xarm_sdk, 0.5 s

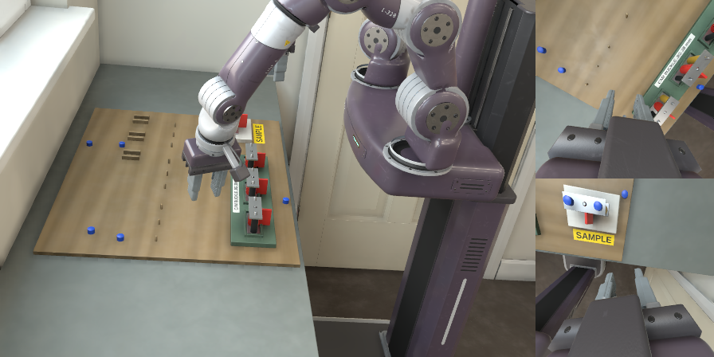R 289 -367 145, 0 1 -100, 34 -94 -1, 36. L 454 173 111, 9 -25 -96, -92 -39 1, 36. Base. Camera 448 1184 759, -9 -85 -52, -99 5 11
right.set_servo_cartesian([288.5, -366.6, 144.8, -179.5, 0.1, 19.6])
right.set_gripper_position(327)
left.set_servo_cartesian([454.1, 173.2, 110.6, 179.2, -15.7, -66.7])
left.set_gripper_position(327)
base.move(0.0, 0.0, 0.0)

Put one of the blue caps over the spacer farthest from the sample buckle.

right.set_servo_cartesian([288.1, -366.7, 144.9, -179.5, 0.1, 19.7])
left.set_servo_cartesian([576.2, 205.4, 106.0, 179.5, -12.7, -35.6])
base.move(-0.1, -0.1, 0.0)
